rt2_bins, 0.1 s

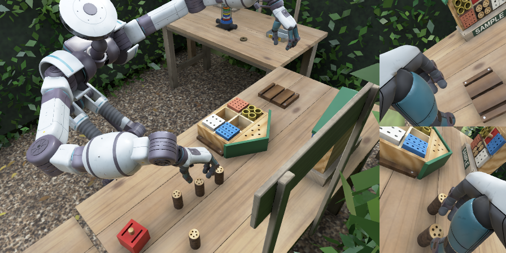R 891 -338 111, 0 0 -100, 55 83 0, 46, tips 22 25 153, 30 91 155, 6 92 154. L 941 471 244, 0 0 -100, -95 30 0, 51, tips 21 -23 153, 30 -94 155, 6 -94 154. Camera 1230 -882 940, -40 62 -68, 87 49 -7

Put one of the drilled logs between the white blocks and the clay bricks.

0 128 128 124 128 128 128 157 128 128 128 128 128 128 128 128 128 128 128 128 128 128 128 147 128 128 128 128 128 128 128 128 128
